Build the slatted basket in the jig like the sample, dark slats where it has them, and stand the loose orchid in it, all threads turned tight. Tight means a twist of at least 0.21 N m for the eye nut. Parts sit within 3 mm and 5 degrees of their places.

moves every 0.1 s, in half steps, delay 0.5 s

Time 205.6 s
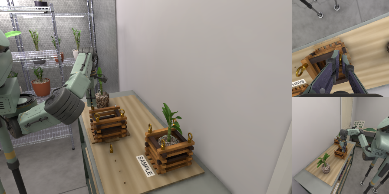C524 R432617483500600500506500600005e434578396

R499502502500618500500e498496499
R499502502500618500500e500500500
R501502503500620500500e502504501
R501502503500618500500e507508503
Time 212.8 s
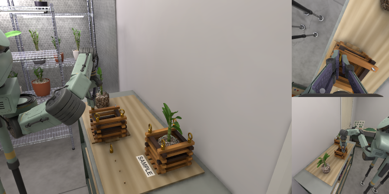C524 R432617483500600500574500568005e435578396

R499500502500626500500e502500501
R499500502500624500500e506504502
R499500502500626500500e504504501
R499500502500624500500e502502501
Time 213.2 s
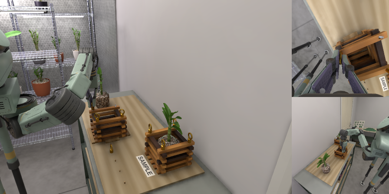C524 R432617483500600500599500486005e435578396

R501500503500626500500e498498499
R501500503500626500500e504504501
R502500501500624500500e504504501
R502500501500622500500e493490497
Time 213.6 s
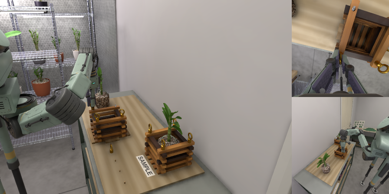C524 R432617483500600500552500414005e435578396

R502500501500614500500
R502500501500596500500e483480494
R502500501500560500500e498498499
hold
